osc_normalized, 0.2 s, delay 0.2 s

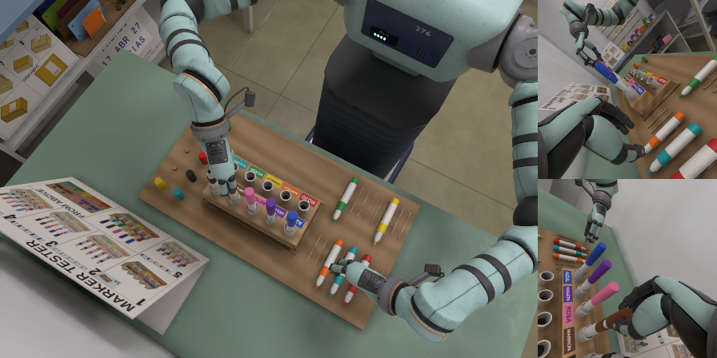R 582 -137 212, 2 2 -100, 75 66 3, 13, tips 12 26 105, 18 52 105, 3 52 105. L 597 157 113, 1 -17 -98, -5 98 -17, 27, tips 12 -19 105, 17 -59 105, 3 -59 105. Base. Camera 747 77 922, -28 -20 -94, -54 84 -2

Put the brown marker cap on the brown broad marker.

[0.001, -0.002, -0.004, 0.000, 0.000, 0.000, 1.00, 0.000, 0.000, 0.000, 0.000, 0.000, 0.000, 0.000, 0.000, 0.000, 0.000, 0.000, 0.000, 0.000, 0.000, 0.000, 0.34, 0.000, 0.000, 0.000, 0.000, 0.000, 0.000, 0.000, 0.000, 0.000, 0.000, 0.000, 0.000]
